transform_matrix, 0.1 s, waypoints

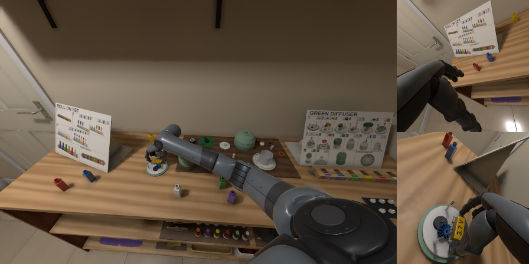R 664 -40 35, 0 0 -100, 63 78 -1, 41, tips 17 7 124, 27 85 125, 6 44 74, -13 40 67. L 427 428 291, -1 1 -100, -100 0 1, 96, tips 17 13 122, 29 -106 123, 6 -107 125, -18 -107 121. Base. Head -25 38. Camera 128 -37 611, 71 -33 -62, -43 -90 0
right matrix: -0.777 0.629 -0.005 0.664 0.629 0.777 -0.003 -0.040 0.002 -0.005 -1.000 0.035; gripper: 0.041; thumb: 0.017 0.007 0.124; index: 0.027 0.085 0.125; middle: 0.006 0.044 0.074; ring: -0.013 0.040 0.067
left matrix: -0.001 -1.000 -0.005 0.427 -1.000 0.001 0.010 0.428 -0.010 0.005 -1.000 0.291; gripper: 0.096; thumb: 0.017 0.013 0.122; index: 0.029 -0.106 0.123; middle: 0.006 -0.107 0.125; ring: -0.018 -0.107 0.121
base: 0.000 0.000 0.000
head: -0.440 0.667

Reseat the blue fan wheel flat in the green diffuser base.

right matrix: -0.778 0.629 0.002 0.664 0.629 0.778 -0.008 -0.040 -0.006 -0.005 -1.000 0.039; index: 0.028 0.085 0.125; middle: 0.006 0.044 0.075; ring: -0.013 0.041 0.066
left matrix: -0.001 -1.000 0.000 0.427 -1.000 0.001 0.000 0.428 0.000 0.000 -1.000 0.291
head: -0.438 0.667
